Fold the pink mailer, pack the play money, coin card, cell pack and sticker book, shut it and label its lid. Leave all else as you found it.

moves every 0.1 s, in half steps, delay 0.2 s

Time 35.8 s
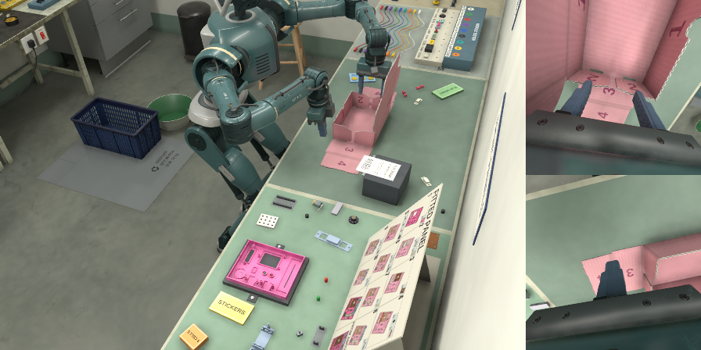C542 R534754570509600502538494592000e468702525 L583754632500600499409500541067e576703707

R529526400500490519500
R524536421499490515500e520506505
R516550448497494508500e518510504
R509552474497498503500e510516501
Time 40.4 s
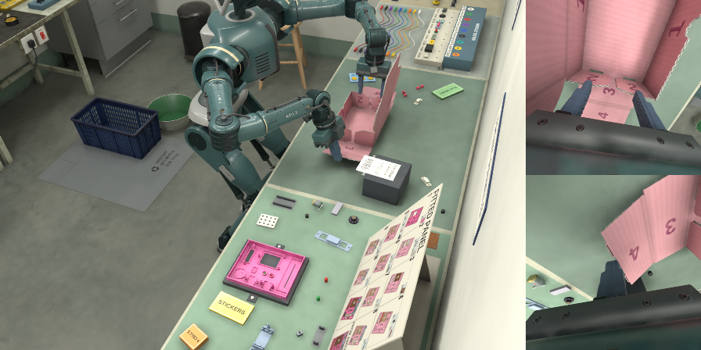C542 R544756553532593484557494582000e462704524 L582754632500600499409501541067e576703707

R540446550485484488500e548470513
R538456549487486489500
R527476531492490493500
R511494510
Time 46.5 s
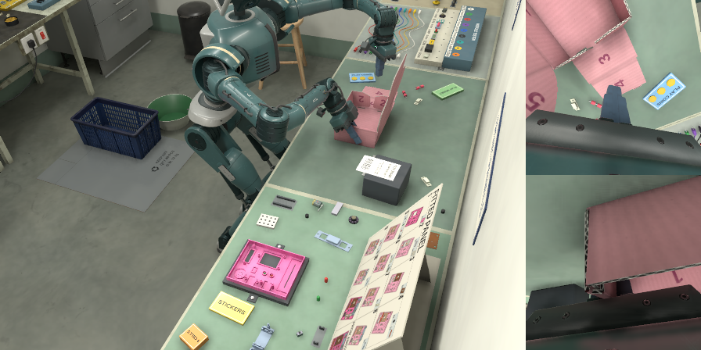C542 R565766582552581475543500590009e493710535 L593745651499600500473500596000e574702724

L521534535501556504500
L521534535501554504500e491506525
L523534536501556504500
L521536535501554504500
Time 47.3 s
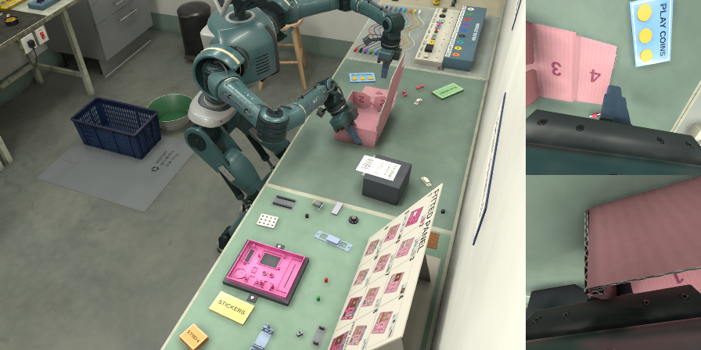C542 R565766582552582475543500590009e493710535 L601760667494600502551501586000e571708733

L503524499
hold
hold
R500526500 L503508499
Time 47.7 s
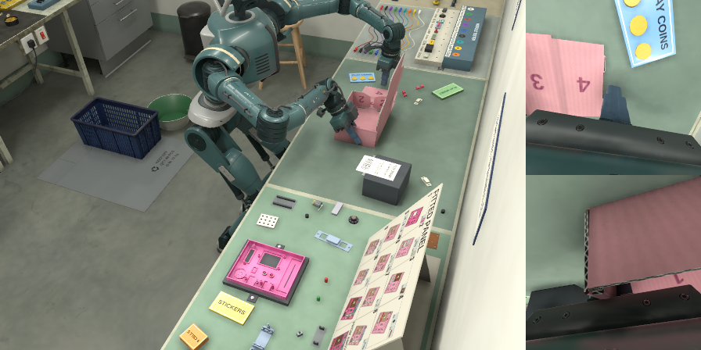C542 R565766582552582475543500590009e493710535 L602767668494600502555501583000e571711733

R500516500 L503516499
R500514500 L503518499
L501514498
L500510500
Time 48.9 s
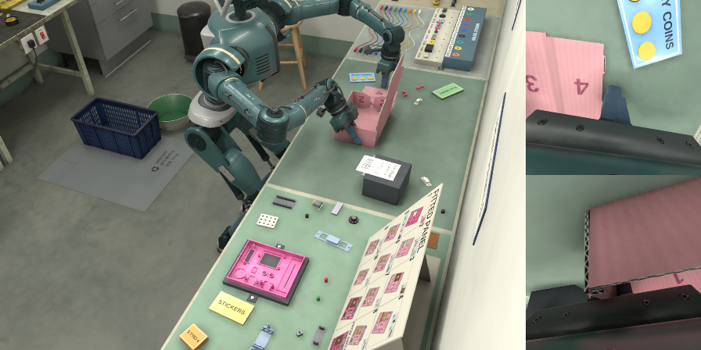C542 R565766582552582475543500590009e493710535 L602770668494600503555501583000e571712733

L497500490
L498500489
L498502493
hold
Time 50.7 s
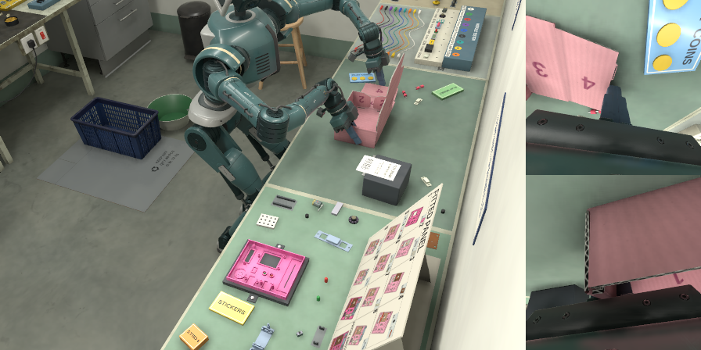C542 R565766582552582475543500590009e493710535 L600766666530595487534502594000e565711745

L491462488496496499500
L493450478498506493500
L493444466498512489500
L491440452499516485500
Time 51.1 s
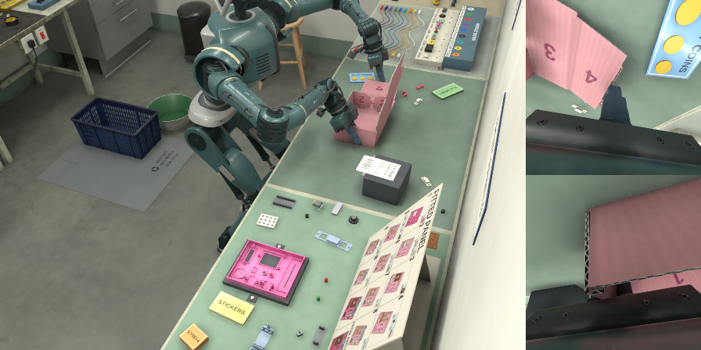C542 R565766582552582475543500590009e493710535 L599759665531594487524506597000e565709744

L490438444500518483500e519472464
L488444438498518482500
L487456440500516483500
L493476461500510489500
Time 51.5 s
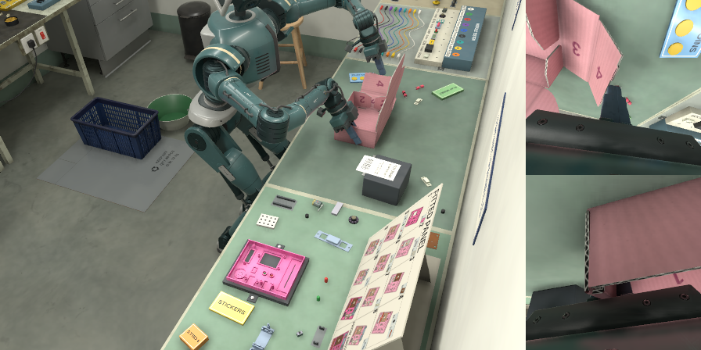C542 R565766582551582474545500589009e493710535 L597746655540590482536503593000e569704738

hold
hold
hold
hold
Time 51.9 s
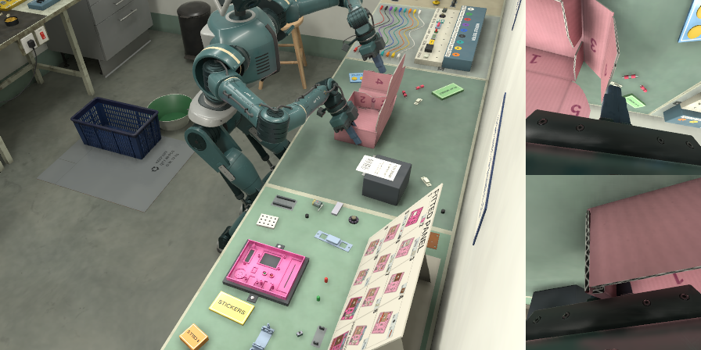C542 R565766582551582474545500589009e493710535 L595741649545587479541500591000e570703734

L501500485499500497540
L499496472496500492540
L497496461497500490540
L495496456497500490540
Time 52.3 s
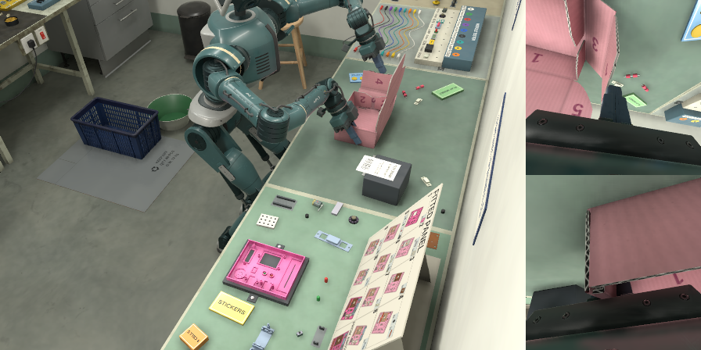C542 R565766582551582474545500589009e493710535 L595740646547585478542500591008e571703732

L493498453496502492540
L490504456498502495540
L487514459499500497535
L486522461
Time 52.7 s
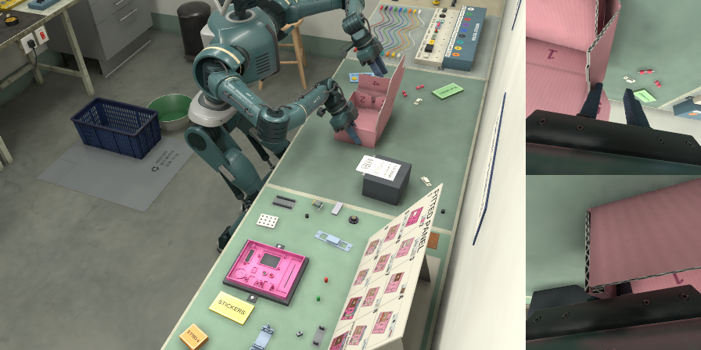C542 R565766582551582474545500590009e493710535 L593740636552582476542500591044e574703723

L488536468e507508469
L492544476
L495552483
L496558492
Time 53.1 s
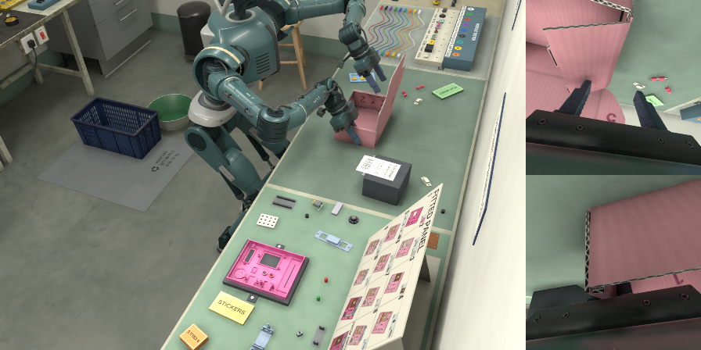C542 R565766582551582474545500590009e493710535 L590747629552582476542500591070e575705716

L501560498
L500560500
L500554500
L502542501
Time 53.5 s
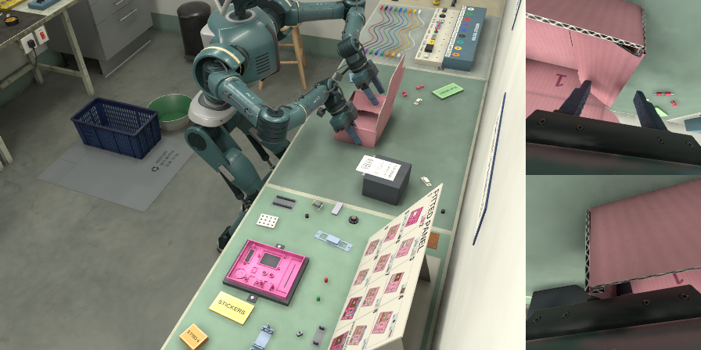C542 R565766582551582475544500590009e493710535 L589759628552582475542500591070e575712715

L504524501
hold
hold
hold
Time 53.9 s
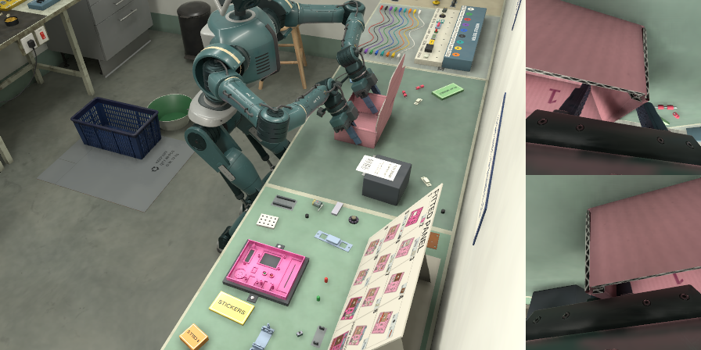C542 R565766582551582475544500590009e493710535 L590765628552582476542500591070e575715715

L502502501500500500460
L502502501500500500460
L502502501500500500460
L503502499500500500460
L502500501500500500460
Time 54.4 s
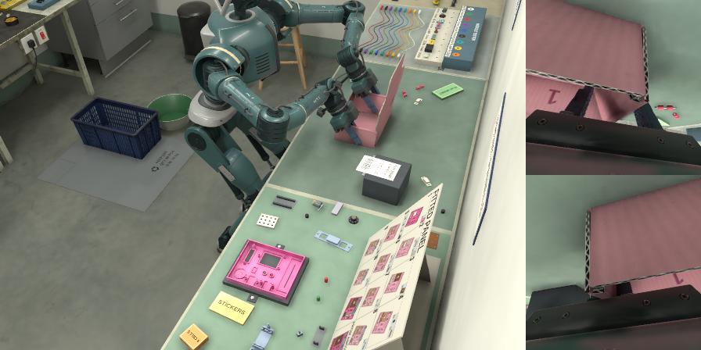C542 R565766582551582475544500590009e493710535 L590765628552582475542500591052e575715715

L502498501500500500464
hold
L507498505
L504498501503498499500
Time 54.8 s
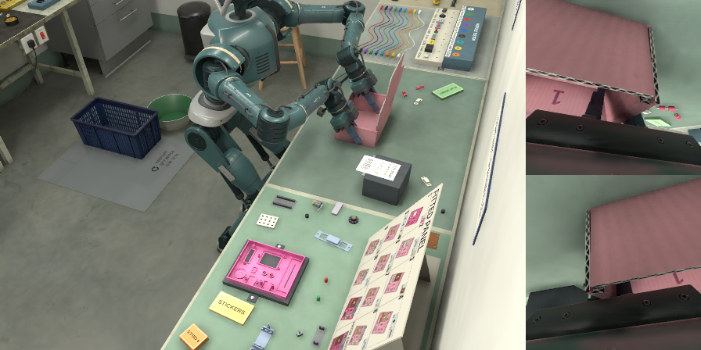C542 R565766582552582476543499590009e493710535 L589764628552582474543501590022e575715716

L499496496
hold
hold
L498500495499500502497
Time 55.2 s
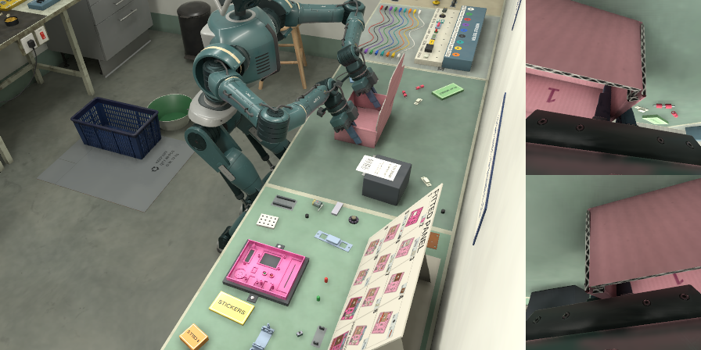C542 R565766582551582475544500590009e493710535 L590764629552582476542500591009e575715716

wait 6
L498506495e501498498
L498512495e501500498
L498518495e500502494
L498524495e499510496
L498532495
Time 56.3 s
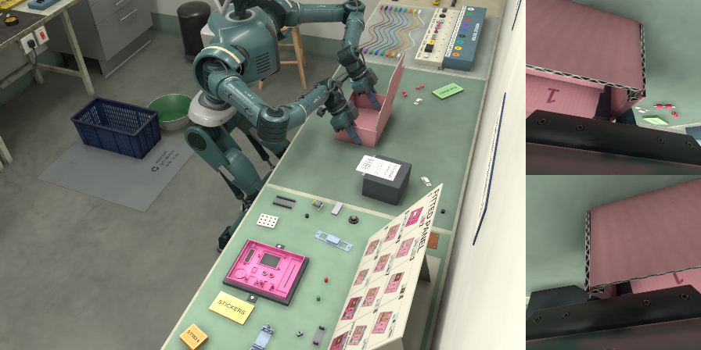C542 R565766582551582475544500590009e493710535 L590764629552582476542500591009e575714715

L498540495
L498544495499500502507
L498546495
L498544495
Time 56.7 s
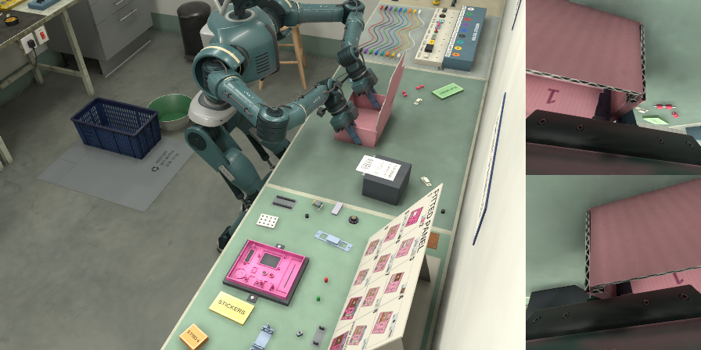C542 R565766582551582475544500590009e493710535 L590765629553581475543499590010e575715716

hold
hold
R506504500498498499540 L499514496500500500540
R511494500500496500540 L499494496500500500540
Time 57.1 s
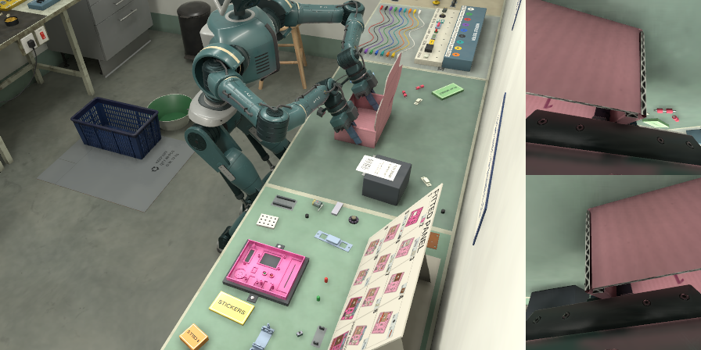C542 R565766582551582475544500590009e493710535 L590767629552582476542500591009e575716715

R511486500501498498540 L500482494497498497540
R504478501499500497540 L499474496497498497540
R494462504501500503538 L493462502501500503534
R487448506506498508500e497464497 L487448506504500508500e504462501
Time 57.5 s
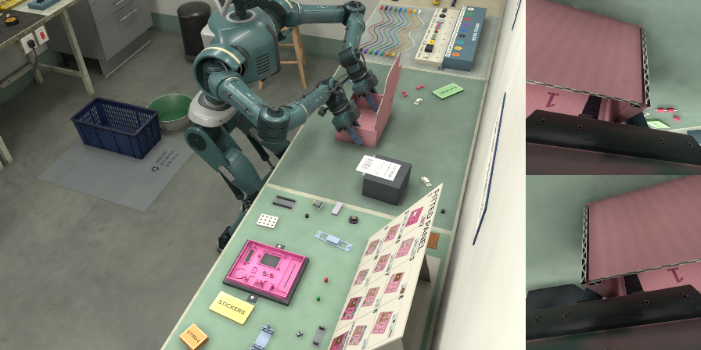C542 R566765582551582476543500591037e494709535 L590765628551583476542500591041e575714715

R480430508506500513500 L481428510506500513500
R471418509507500517500 L474418518509500518500
R446428496509500522500 L469430546511500523500
R419446478512500526500 L461448580512500526500
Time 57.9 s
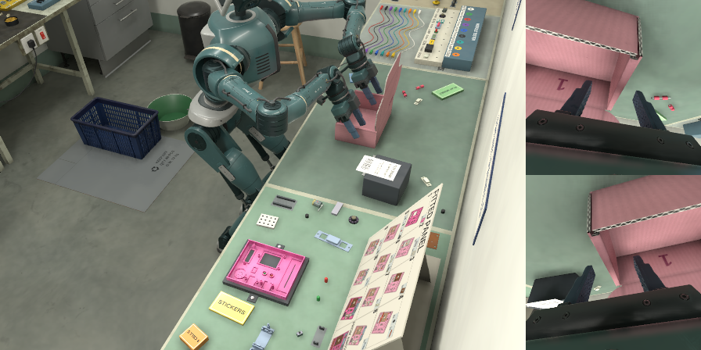C542 R563751583545587479542500591070e492700535 L586751630545587479542500591070e575705715

R398466464513500528500 L459466604512500526500
R386478455513500528500 L457478616514500526500
R381482452513500528500e396496463 L456482623513500528500
R383484452511500527500e399498473 L457484621513498528500
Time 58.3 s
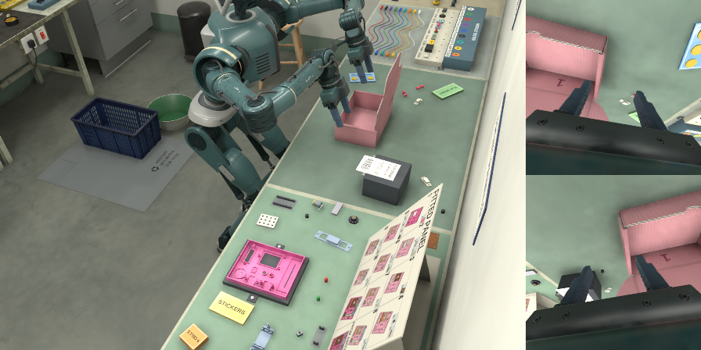C542 R544740578528595488542500591070e477697528 L578741649528595487542500591070e571702731

R400486460508500524500e415502483 L463488604512498526500
R422492468508500520500 L472490579509500518500
R458496481504500512500 L485494543505500510500
R487500493 L495500515
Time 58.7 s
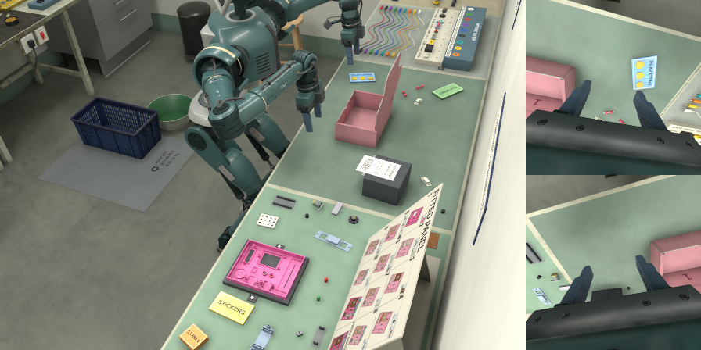C542 R520737569510599496542500591070e457697523 L570737672509599495542501591070e562701749

hold
R500502500
hold
hold
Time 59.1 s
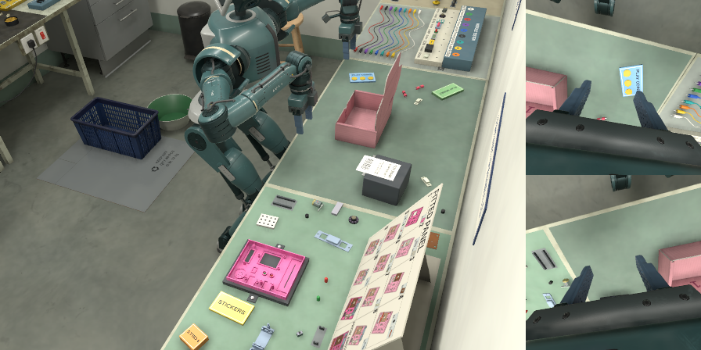C542 R517736568507600497542500591070e456697523 L568736676506600497542501591070e561701750

hold
L497500501
R498500499
hold
hold
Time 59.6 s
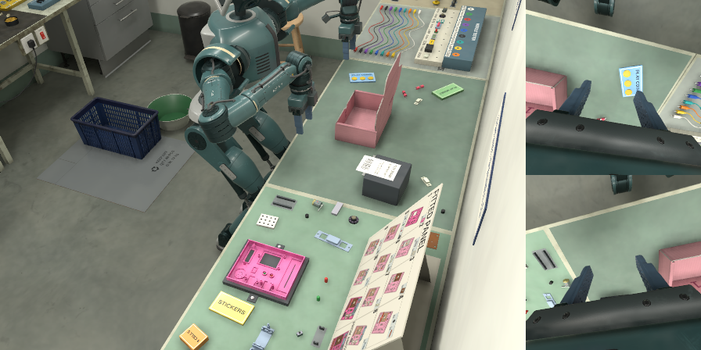C542 R517736568507600497542500591070e456697523 L568736676506600497542500591070e561701750

hold
B501498500
B504493500
R501502498 B510486501
B515478501
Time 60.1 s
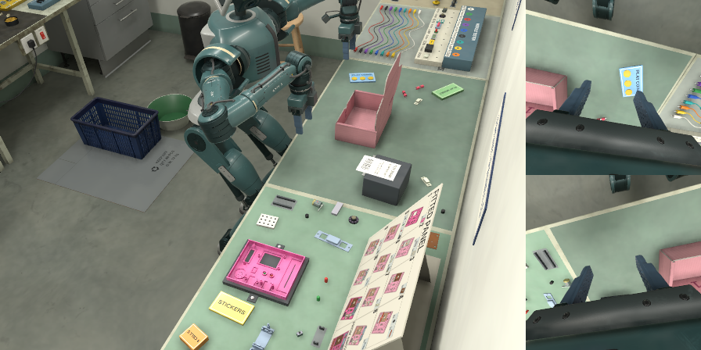C542 R517736567507600497542500591070e456697522 L568736675506600496542501591070e561701749

B519473501
B521470501
B522469501
B522469501
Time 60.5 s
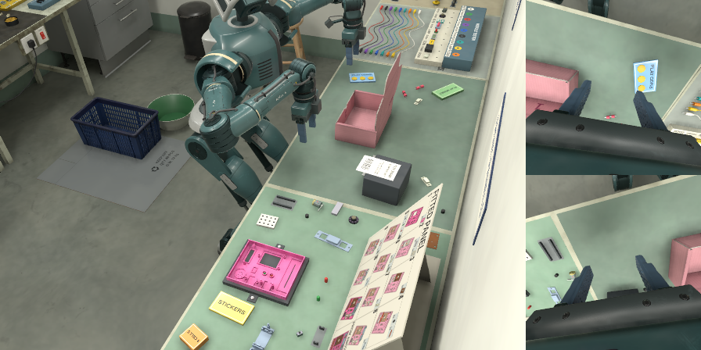C542 R520736553507600497541500591070e459697509 L571736662506600497541500591070e563701736

B520472501
B517477501
B512483501
B507489501
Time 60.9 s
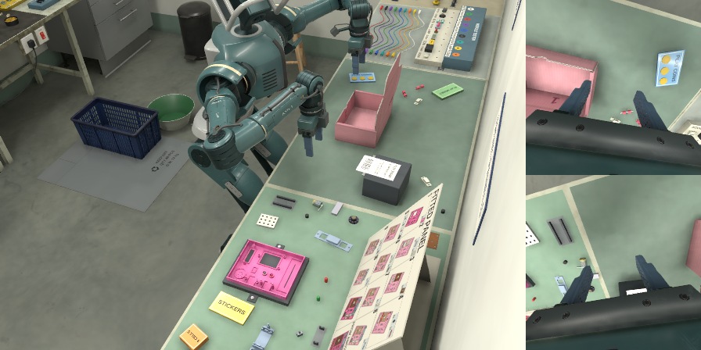C542 R523737538507600497541500591070e462697493 L574736647506600497541500591070e566701721

hold
hold
hold
hold
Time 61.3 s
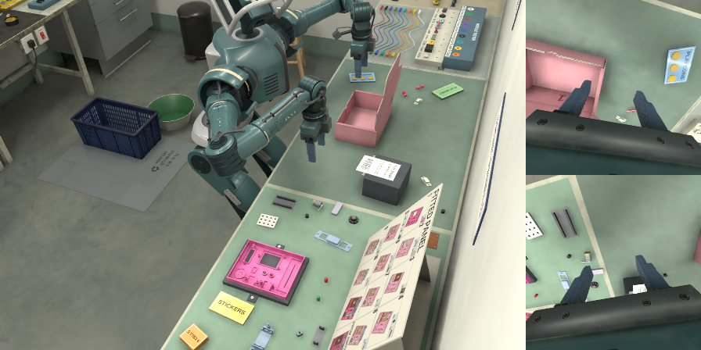C542 R524737535507600497541500591070e463697490 L574736644506600497541500591070e567701718

hold
R485502471 L519504524501492496500
R468506442500502500500 L541508551500482494500
R455510418 L562510571500472489500
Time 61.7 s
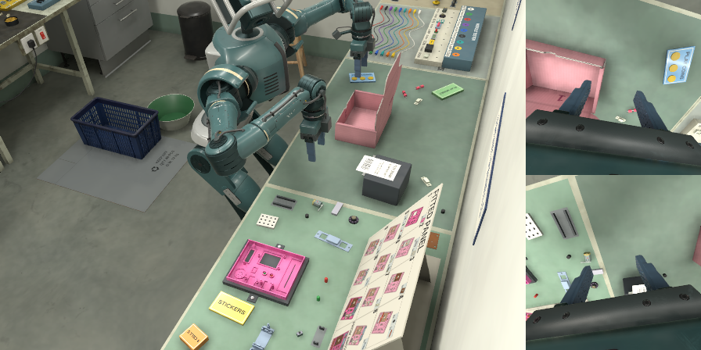C542 R522737533507600497541500591070e460698490 L576737646508600497539500592070e565702720

R447510398500502500500 L579514581500466487500
R443512393 L597514568501466485500
R441512390498502499500 L610512550503466486500
R443512393497504501500 L616512531503466486500
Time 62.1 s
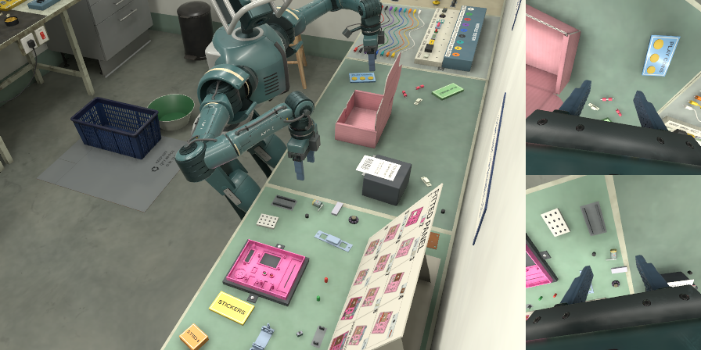C542 R511739512507600498542499591070e438703492 L593739662517599500516498599070e557704729

R443512393 L623512518501468485500
R443512393 L626510511500470487500e538500458
R443512393498502499500 L623510506500470487500e543496451
R443512393 L623510495501468485500e550496437
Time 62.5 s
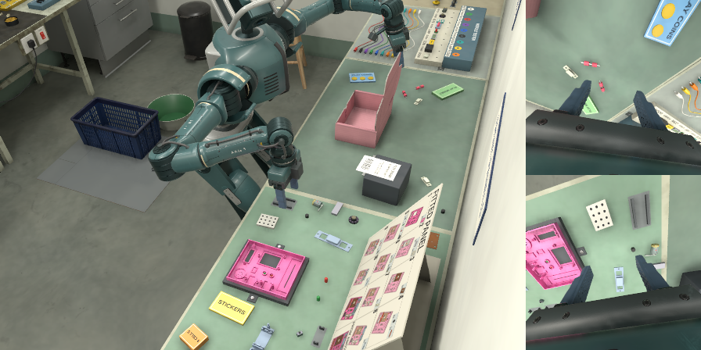C542 R498742489506600497544500590070e422706498 L619742667525597506491496600070e563705723

R443512391499504502500e481506512 L622514484502466484500
R443514391e491506507 L615516462502466484500
R445512393e499502504 L601518443501466485500
R445510393498502499500e509500499 L581514440502472488500
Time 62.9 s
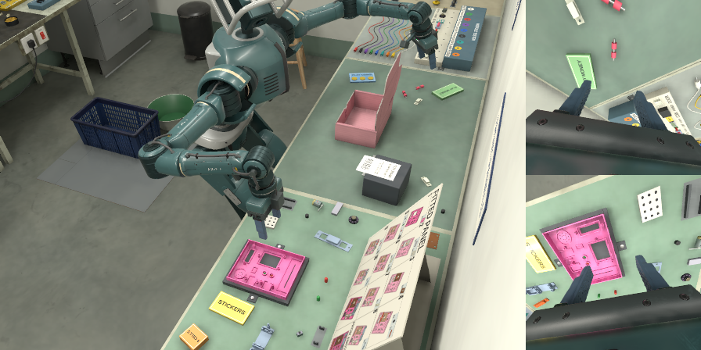C542 R485744465506600498546499589070e417707501 L646745664532594514466498594070e574705707

R445512393e516500491 L560512449501480490500
R445512393497502501500 L535506468500488494500
R448512396497504501500
R457508412
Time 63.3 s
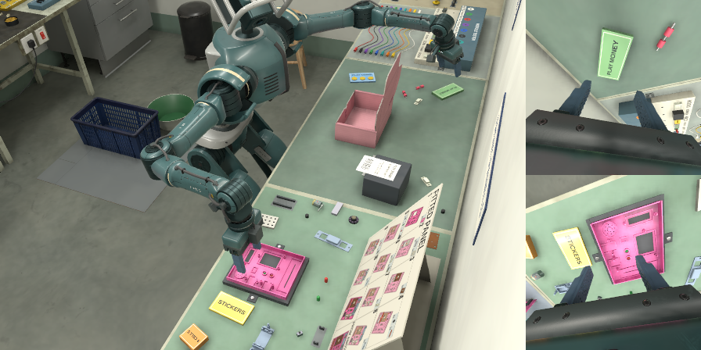C542 R471747441506600497547499588070e420707499 L659748654534592520451499587070e580705688

R467506433
R484504462
R498500487
hold
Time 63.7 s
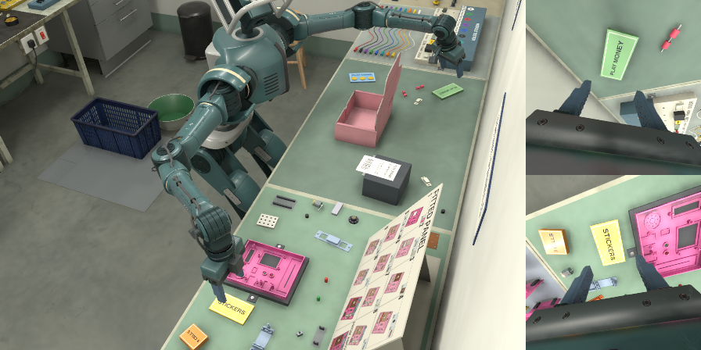C542 R463749427506600497548499587070e428705495 L659748654535591520451499587070e580705688

hold
hold
hold
R504500499
hold
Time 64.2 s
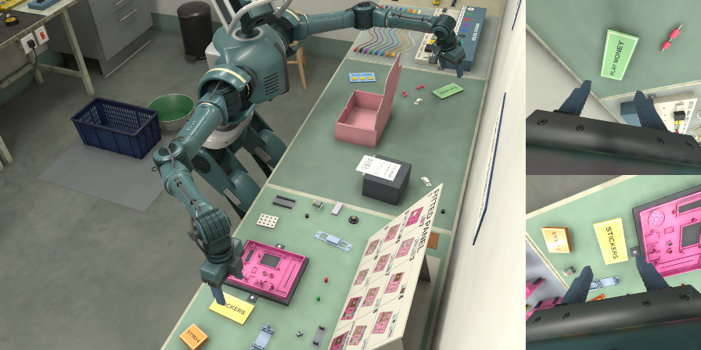C542 R463748426506600496548500588070e428705495 L659748654535591520451500587070e580705688

hold
hold
R495520502500500500505 L501522498
R490542503500502500500 L501546496
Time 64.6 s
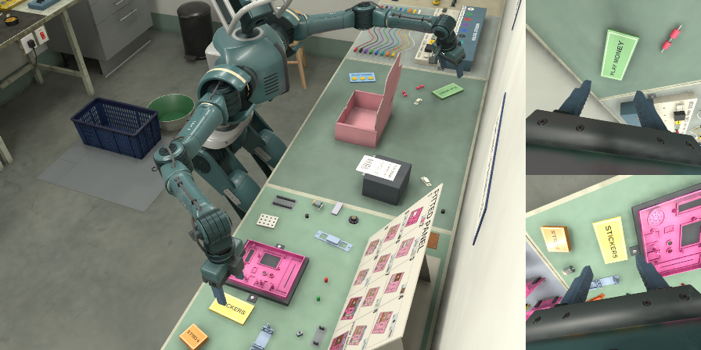C542 R464748426506600496548500588070e428705495 L659748654535591520451500587070e580705688

R488560504 L501564498
R488568504 L503568499
R492564504 L503564499
R497552501 L500552500
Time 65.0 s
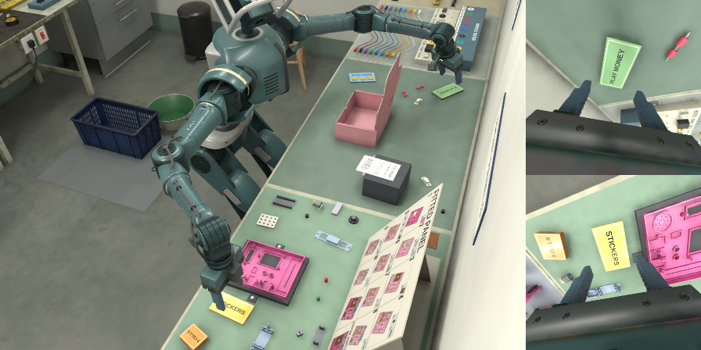C542 R462759427506600496549500587072e425706497 L659758653535591520451499587070e580711687

R498536499 L500536500
R500522500 L500522500
R500512500 L500510500
hold
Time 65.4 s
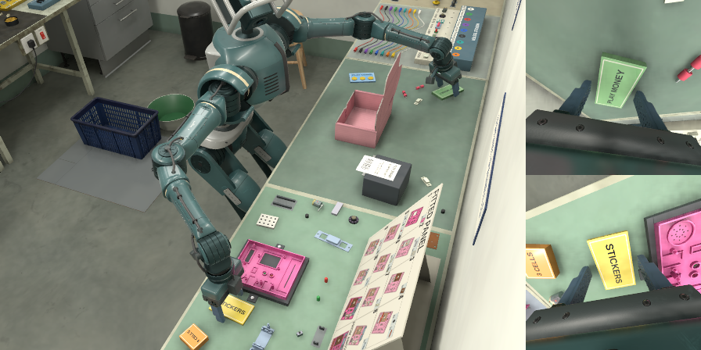C542 R461769427506600497549500587075e425706497 L659769653535591520451500587070e580715687

hold
hold
L500502500
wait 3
R500502500500500500480 L500502500500502500481
hold
L500502500500500500500
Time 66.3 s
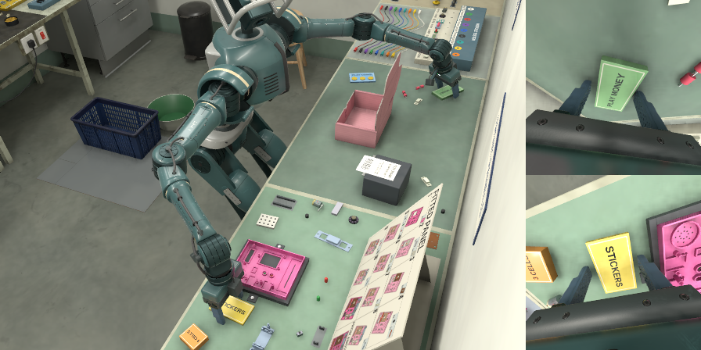C542 R461770427506600497549500587075e425706497 L659769653535591520451500587070e580715687

hold
hold
hold
hold
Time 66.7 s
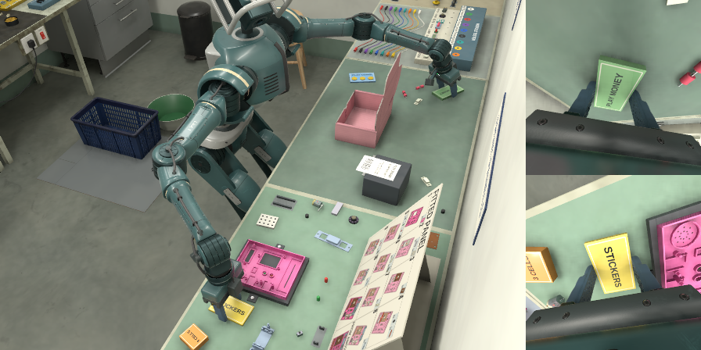C542 R461770428507600497549500587057e425706497 L659769653535591520451500587054e580715687

hold
R500486500 L500486500
R500464500 L500466500
R500434500 L500434500e504468501
R501412504 L497410501e502456505
R510402519 L482400509499504502500e496456524
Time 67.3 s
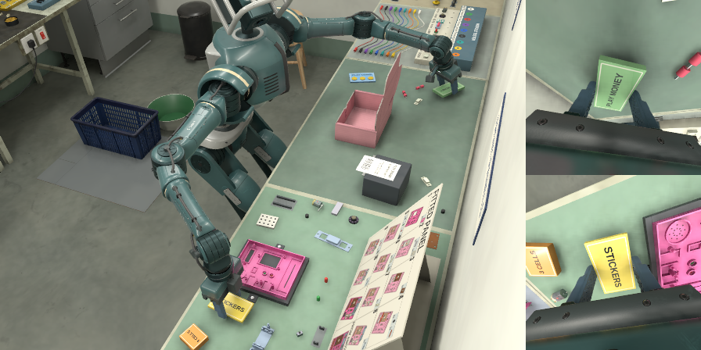C542 R461762427506600497549500587057e425706497 L659762653535591520451500587054e580712688

R522408540e490502505 L462406516501512504500e490462547
R539438569500498500500 L431436533499522508500e474474580
R553472595 L401470546500528513500
R561486609502496501500 L386486551500532513500
